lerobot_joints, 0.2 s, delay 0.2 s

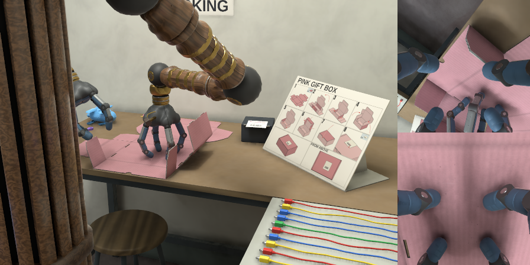R joints 32 53 -94 93 53 -90 18, 617 -39 19, -1 -1 -100, 71 71 -2, 79, tips 0 -53 178, 46 0 177, 0 46 176, -47 0 177. L joints 77 53 -106 124 74 -78 -49, 478 139 125, -6 -52 -85, 12 85 -52, 80, tips 0 45 176, 55 0 179, 0 -54 179, -55 0 179. Torso joints 431. Base. Camera -822 -729 626, 89 34 -32, 35 -94 -1
{"right_j1.pos": 31.5, "right_j2.pos": 52.5, "right_j3.pos": -93.6, "right_j4.pos": 93.1, "right_j5.pos": 52.6, "right_j6.pos": -89.7, "right_j7.pos": 18.2, "right_grip.pos": 40, "right_thumb_x.pos": 0.0, "right_thumb_y.pos": -52.7, "right_thumb_z.pos": 177.9, "right_index_x.pos": 46.2, "right_index_y.pos": -0.3, "right_index_z.pos": 176.6, "right_middle_x.pos": -0.2, "right_middle_y.pos": 45.6, "right_middle_z.pos": 176.1, "right_ring_x.pos": -46.7, "right_ring_y.pos": -0.2, "right_ring_z.pos": 176.7, "left_j1.pos": 76.7, "left_j2.pos": 52.8, "left_j3.pos": -105.6, "left_j4.pos": 123.5, "left_j5.pos": 74.0, "left_j6.pos": -77.7, "left_j7.pos": -49.4, "left_grip.pos": 41, "left_thumb_x.pos": 0.0, "left_thumb_y.pos": 45.0, "left_thumb_z.pos": 175.7, "left_index_x.pos": 54.8, "left_index_y.pos": 0.1, "left_index_z.pos": 178.9, "left_middle_x.pos": 0.4, "left_middle_y.pos": -54.1, "left_middle_z.pos": 179.1, "left_ring_x.pos": -54.8, "left_ring_y.pos": 0.1, "left_ring_z.pos": 178.8, "t1.pos": 431.1, "forward.pos": 0.0, "left.pos": 0.0, "turn_left.pos": 0.0}

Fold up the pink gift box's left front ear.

{"right_j1.pos": 31.8, "right_j2.pos": 51.9, "right_j3.pos": -94.2, "right_j4.pos": 92.7, "right_j5.pos": 51.8, "right_j6.pos": -88.5, "right_j7.pos": 17.9, "right_grip.pos": 45, "right_thumb_x.pos": 0.0, "right_thumb_y.pos": -53.8, "right_thumb_z.pos": 179.0, "right_index_x.pos": 53.0, "right_index_y.pos": -0.4, "right_index_z.pos": 178.5, "right_middle_x.pos": -0.2, "right_middle_y.pos": 53.6, "right_middle_z.pos": 179.1, "right_ring_x.pos": -53.7, "right_ring_y.pos": -0.2, "right_ring_z.pos": 178.7, "left_j1.pos": 73.0, "left_j2.pos": 49.5, "left_j3.pos": -106.7, "left_j4.pos": 122.2, "left_j5.pos": 71.4, "left_j6.pos": -76.0, "left_j7.pos": -47.1, "left_grip.pos": 45, "left_thumb_x.pos": 0.0, "left_thumb_y.pos": 55.4, "left_thumb_z.pos": 179.4, "left_index_x.pos": 54.4, "left_index_y.pos": 0.1, "left_index_z.pos": 179.0, "left_middle_x.pos": 0.4, "left_middle_y.pos": -54.3, "left_middle_z.pos": 179.2, "left_ring_x.pos": -54.3, "left_ring_y.pos": 0.1, "left_ring_z.pos": 178.9, "t1.pos": 429.3, "forward.pos": 0.0, "left.pos": -0.2, "turn_left.pos": 0.0}
